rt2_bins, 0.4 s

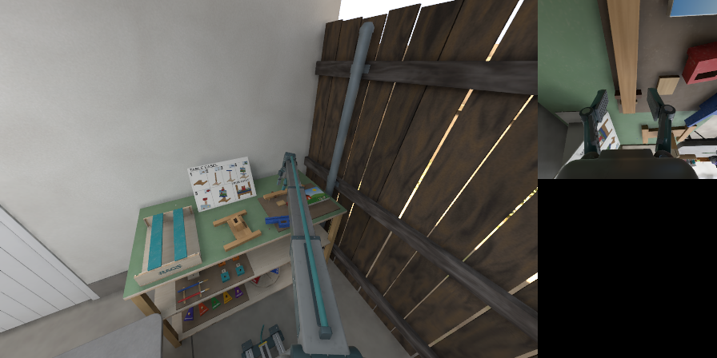R 962 -406 88, 0 24 -97, -100 1 0, 63. Base. Camera 35 132 856, 75 -36 -55, -43 -90 0

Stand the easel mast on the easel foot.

0 128 132 111 128 128 128 87 128 128 128
